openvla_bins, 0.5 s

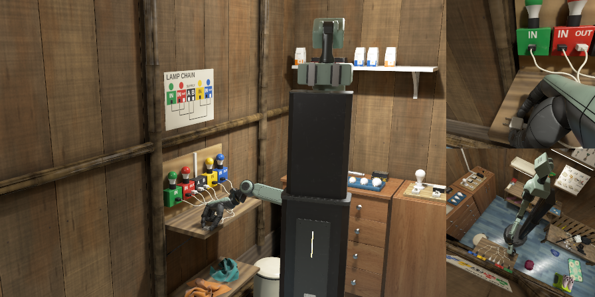R -71 367 2090, -37 88 -30, -80 -13 59, 14, tips 20 33 149, 20 79 150, 8 52 89, -13 49 80. Base. Camera 843, 0 -97 -22

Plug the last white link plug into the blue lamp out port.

128 128 128 128 128 128 14 128 130 128 129 122 128 128 128 128 128 128 128 128 128 128
